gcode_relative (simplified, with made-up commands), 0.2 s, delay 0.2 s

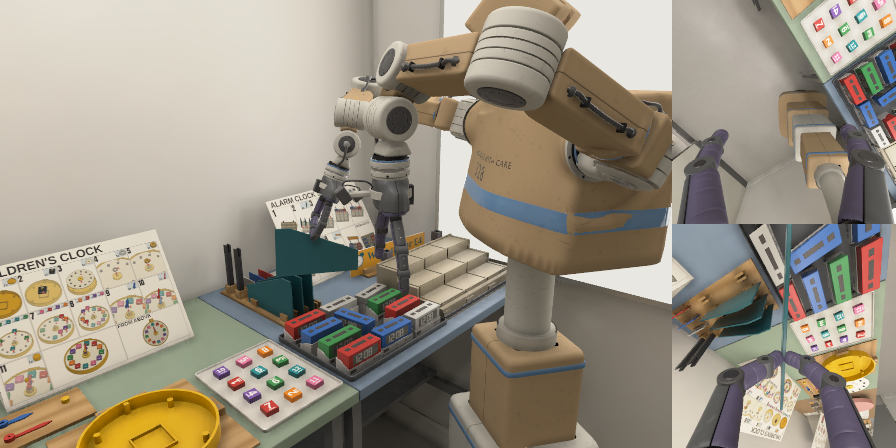R 443 -253 265, 39 4 -92, -9 100 0, 0, tips 0 -8 146, 0 7 146. L 368 180 339, 0 0 -100, 0 -100 0, 126, tips 0 75 146, 0 -74 147. Base. Camera 571 904 636, -15 -95 -29, -99 17 -3

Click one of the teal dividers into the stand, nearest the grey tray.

T1 G91 G1 X-0.3 Y-0.5 Z0.0
T2 G91 G1 X-0.4 Y-0.5 Z0.2
M100 (base) -20.0 0.8 -6.2
